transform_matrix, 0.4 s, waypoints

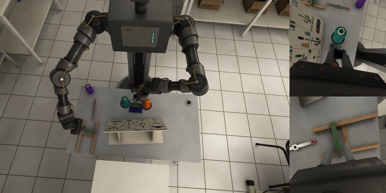R 582 -399 66, 1 24 -97, 100 -6 0, 34. L 379 -23 226, -3 -46 -89, -100 6 0, 23. Base. Camera 871 -4 1388, -40 4 -92, -1 100 5
right matrix: 0.057 0.998 0.014 0.582 0.969 -0.058 0.241 -0.399 0.241 0.000 -0.970 0.066; gripper: 0.034
left matrix: -0.055 -0.998 -0.028 0.379 -0.885 0.062 -0.462 -0.023 0.462 -0.001 -0.887 0.226; gripper: 0.023
base: 0.000 0.000 0.000

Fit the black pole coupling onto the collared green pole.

right matrix: 0.057 0.998 0.014 0.582 0.969 -0.059 0.240 -0.397 0.240 -0.001 -0.971 0.052
left matrix: -0.054 -0.998 -0.029 0.379 -0.877 0.061 -0.477 -0.018 0.478 -0.001 -0.878 0.222; gripper: 0.014
